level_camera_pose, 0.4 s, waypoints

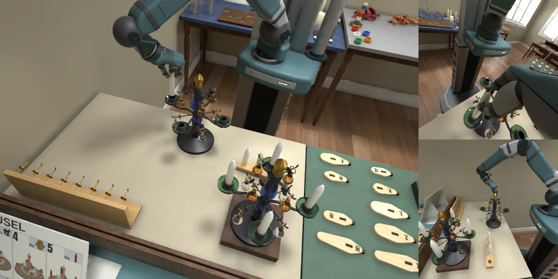R -87 515 763, -6 94 33, 98 0 17, 5, tips 16 33 124, 15 61 125, 7 45 63. Base. Camera 785, 6 73 68, 100 -8 0
R478629441494594533598500517005t500500500i500500500m500500500 B500500500

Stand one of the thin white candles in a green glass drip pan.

R478631441494594533598501517000t500509498i501490497m500499501
